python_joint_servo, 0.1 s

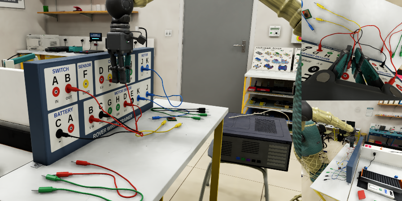R joints 128 10 53 94 -49 -64 62, 720 101 1069, -1 0 -100, 0 100 0, 12. Torso joints 635. Camera 224 888 1233, 42 -87 -25, -90 -44 1
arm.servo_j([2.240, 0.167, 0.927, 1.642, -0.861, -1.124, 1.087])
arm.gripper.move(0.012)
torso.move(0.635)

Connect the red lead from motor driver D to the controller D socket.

arm.servo_j([2.235, 0.163, 0.923, 1.631, -0.863, -1.123, 1.079])
arm.gripper.move(0.000)
